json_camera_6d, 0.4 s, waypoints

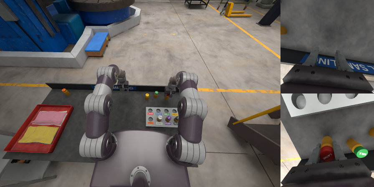R 275 25 946, 0 57 82, -100 -1 1, 38. L -155 -28 931, 0 57 82, -100 -2 1, 54. Base. Camera 879, 0 -57 -82
{"right": {"position": [0.275, 0.025, 0.946], "rotation": [-0.016, 0.823, -0.567, -1.000, -0.012, 0.010], "gripper": 0.038}, "left": {"position": [-0.155, -0.028, 0.931], "rotation": [-0.020, 0.820, -0.571, -1.000, -0.016, 0.012], "gripper": 0.054}, "base": [0.000, 0.000, 0.000]}

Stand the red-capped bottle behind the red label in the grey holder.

{"right": {"position": [0.240, 0.032, 0.910], "rotation": [-0.025, 0.822, -0.569, -1.000, -0.023, 0.011], "gripper": 0.034}, "left": {"position": [-0.155, -0.028, 0.931], "rotation": [-0.026, 0.824, -0.566, -1.000, -0.021, 0.015], "gripper": 0.054}, "base": [0.000, 0.000, 0.000]}
